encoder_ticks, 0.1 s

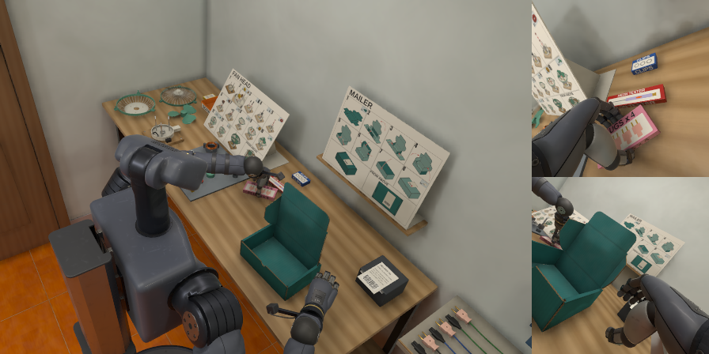R joints -14 46 -4 135 40 -33 5, 455 -188 118, 50 31 -81, 69 42 59, 57, tips 15 11 124, 21 83 125, 4 83 126, -12 83 122, -27 85 109. L joints 53 45 -61 85 29 -76 75, 633 338 20, 0 0 -100, -81 -59 0, 52, tips 15 -13 124, 21 -81 125, 4 -81 125, -13 -81 122, -28 -77 110. Torso joints 673. Base. Camera -190 -647 1211, 49 57 -66, 81 -58 9
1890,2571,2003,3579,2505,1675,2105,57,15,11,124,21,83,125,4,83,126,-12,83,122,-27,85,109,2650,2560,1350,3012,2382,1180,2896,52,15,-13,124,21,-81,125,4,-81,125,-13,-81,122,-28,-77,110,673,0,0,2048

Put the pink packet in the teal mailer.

1887,2572,2005,3580,2505,1677,2105,58,15,10,124,21,83,125,3,84,126,-12,83,122,-27,85,109,2680,2593,1353,3085,2414,1124,2898,38,16,-37,120,21,-68,124,4,-74,124,-12,-77,121,-28,-77,110,674,0,0,2048
